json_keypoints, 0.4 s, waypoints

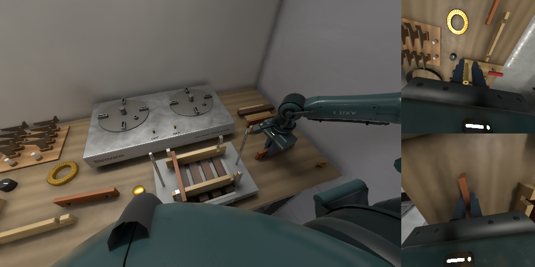R 356 -379 833, 0 0 -100, 100 7 0, 12. L 450 431 1037, 0 1 -100, -100 1 0, 18. Base. Head -18 48. Camera 104 -24 1317, 64 -21 -74, -31 -95 0
{"right": {"points": [356.8, -378.6, 952.9, 340.5, -379.7, 832.9, 372.1, -377.5, 832.8]}, "left": {"points": [450.1, 430.2, 1157.2, 430.7, 431.1, 1037.3, 469.0, 430.8, 1037.2]}, "base": [0.0, 0.0, 0.000], "head": [-0.314, 0.836]}

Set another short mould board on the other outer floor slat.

{"right": {"points": [356.8, -378.6, 962.8, 346.2, -379.3, 842.9, 366.4, -377.9, 842.8]}, "left": {"points": [450.1, 430.3, 1157.2, 430.7, 431.1, 1037.3, 469.0, 430.9, 1037.2]}}
